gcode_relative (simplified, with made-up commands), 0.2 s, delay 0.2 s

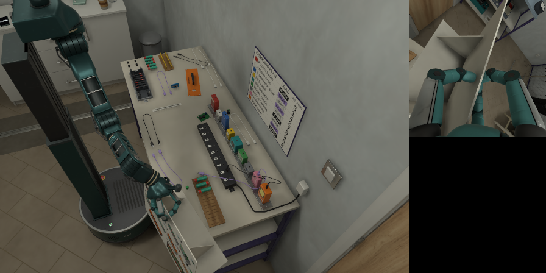R 241 -680 261, -2 -70 -72, -98 -14 16, 0, tips 0 -12 136, 5 3 137, -5 3 138. Base. Camera 193 -1159 1298, 24 59 -77, 93 -36 1

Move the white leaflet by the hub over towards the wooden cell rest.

G91 G1 X12.2 Y1.8 Z-0.7 A-0.6 B2.9 C0.0 S9.1
